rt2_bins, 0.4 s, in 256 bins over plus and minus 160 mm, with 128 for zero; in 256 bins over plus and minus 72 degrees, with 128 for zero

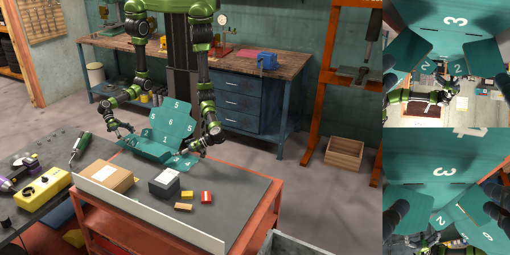R 445 -120 894, -23 70 -67, -97 -23 9, 82, tips 0 -50 146, 12 49 147, -12 49 147. L 480 267 919, -12 -86 -50, 99 -13 -1, 109, tips 0 63 146, 12 -63 147, -12 -62 147. Base. Camera 1796 1015 1968, -76 -39 -52, -44 90 -4

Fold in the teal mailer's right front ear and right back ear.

0 122 139 126 124 122 125 64 128 123 128 128 133 128 128 133 128 129 129 127 131 127 126 8 128 128 128 128 128 128 128 128 128 128 128 128
